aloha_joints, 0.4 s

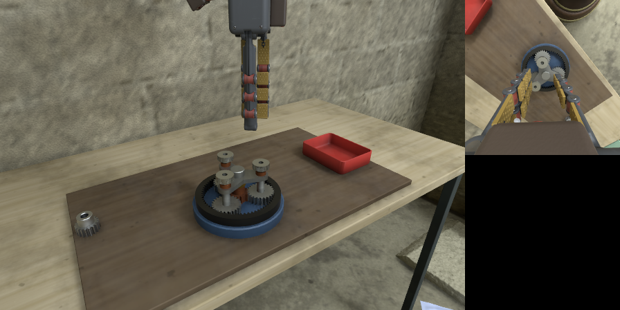R joints 13 12 29 100 -1 39 151, 543 -117 203, 0 -1 -100, -29 96 -1, 42. Torso joints 261. Base. Camera 349 308 367, 43 -78 -46, -88 -47 -3
[0.224, 0.208, 0.502, 1.737, -0.010, 0.688, 2.629, 0.32, 0.261, 0.000, 0.000, 0.000]

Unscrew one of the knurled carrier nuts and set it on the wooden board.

[0.219, 0.222, 0.514, 1.733, 0.015, 0.660, 2.883, 0.32, 0.262, 0.000, 0.000, 0.000]
